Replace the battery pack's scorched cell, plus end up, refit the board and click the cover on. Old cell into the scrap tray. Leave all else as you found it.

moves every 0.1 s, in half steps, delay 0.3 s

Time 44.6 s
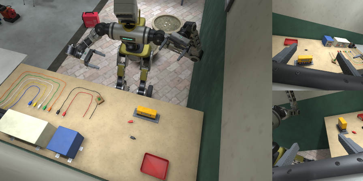C559 R440706435593527477478495403110e374743496 L543665410439522424421491561110e607718459

hold
R500496500 L500496500
R500486500e500486500 L500486500e500486500
R500472500e500472502 L500472500e500472500
R500460500e500460500 L500460500e500460500
R500452500e498454496 L500452500e502450502
R500450500e498454494 L500448500e504446502
R500458500e500460498 L500458500e500458500
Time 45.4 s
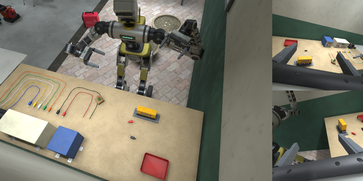C559 R440700435593527477478495403110e373737496 L543659410439522424421491561110e607712459

R500462500e500462502 L500462500e498464500
R500458500e500458500 L500460500e500460500
R500458500e500458500 L500458500e500458500
R500460500e500460502 L500460500e500460500
R500460500e500460502 L500460500e500460500
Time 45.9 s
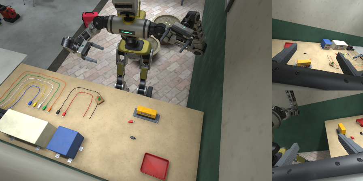C559 R440688435593527477478495403110e373725495 L543647410439522424421491561110e608699459

R500460500e500460502 L500460500e500460500
R500460500e500460500 L500458500e500460500
R500460500e500460500 L500460500e500460498
R500466500e502464504 L500468500e498468498
R500480500e503474508 L500480500e494482496
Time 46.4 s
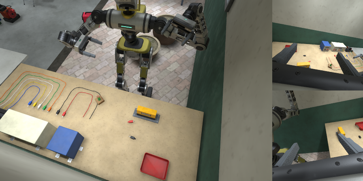C559 R440677435593527477478495403110e373714495 L543635410439522424421491561110e608688459

hold
hold
hold
hold
R500498500
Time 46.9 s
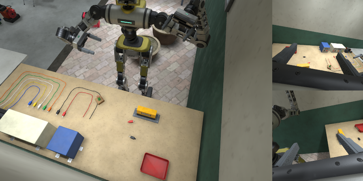C559 R440672435593527477478495403110e374709496 L543631410439522424421491561110e607684459

B501500501
B503500508
B508500520
L502500500 B513500533
B518501544
R502500498 B522501554
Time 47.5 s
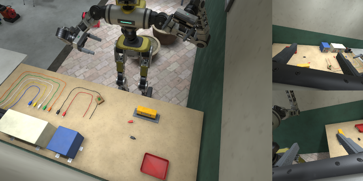C559 R441672434594527479479495402110e374708491 L545631410440522423420491559110e608684461

L502500500 B526501562
B528502569
B530502573
B530502575
B530502575
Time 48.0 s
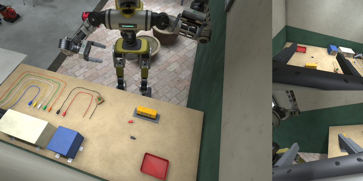C559 R456672414596527498499495400110e379708455 L562631411457522413410491543110e614684474

B530502574
L502500501 B529502570
B526502563
B522502555
B518501545
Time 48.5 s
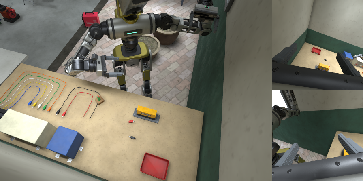C559 R483672392593527525527495404110e397708410 L585631419483522404402491515110e618684494

B514500534
L498498499 B509500523
R497500501 L497498498 B504500511
hold
hold
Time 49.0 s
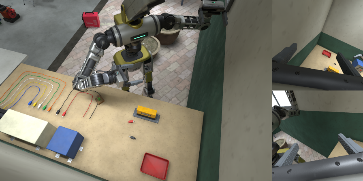C559 R502672383587527541544495410110e413708387 L599631428500522403400491498110e617684506

R498500499
hold
hold
L500500500
hold
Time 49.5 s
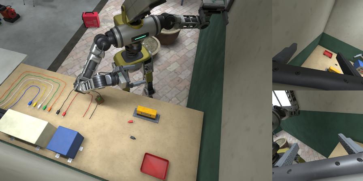C559 R503672382587527542544495411110e413708387 L599631428501522403400491497110e617683506

hold
R501512496501504503500
R502530490501510506495
R503552482500520510500
R504568476500526514491
R504578473500528517500
R505582472500530517487
R505582472500530517500
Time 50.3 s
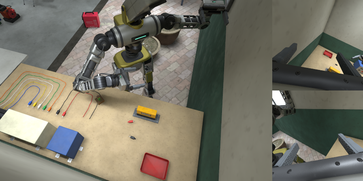C559 R504680379589532532535498406110e408710393 L599631428501522403400491497110e617683506

R503582471500530517495
R503582471500530517500
R502580472500530517496e494512523
R501580471499530519500e500516522
R501582471500530517496
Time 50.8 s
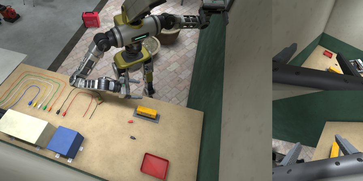C559 R505703371588546507507502400094e402711401 L599631428501522403400491497110e617683506

R499580473500530517500
R500574476500528517500
R499556480501522513500
R500538486502514508500
R500518493499508504500
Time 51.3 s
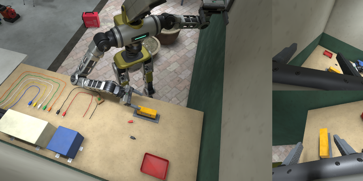C559 R505725364578560484479501402086e403717406 L599631428501522403400491497110e617683506

R499504497
hold
hold
R513516499500498500496
R528536495500500500491
